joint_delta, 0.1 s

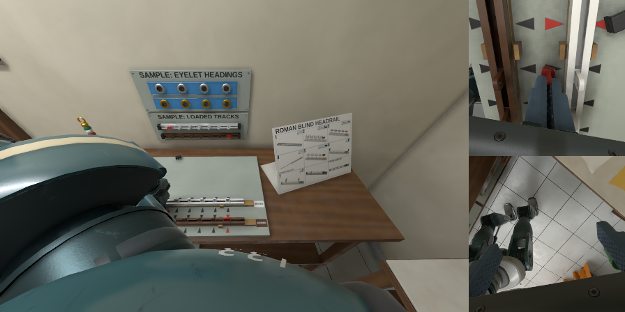R joints 168 73 -124 120 -50 115 -131, 267 -329 491, 0 0 -100, 0 -100 0, 110. L joints 80 115 -129 125 62 -50 -43, 151 461 54, 0 0 -100, 89 46 0, 3. Torso joints 481. Base. Head 40 43. Camera 93 53 614, 56 47 -68, 64 -77 0

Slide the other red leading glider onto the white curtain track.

L497507511506505493495497 B500500500 E500500
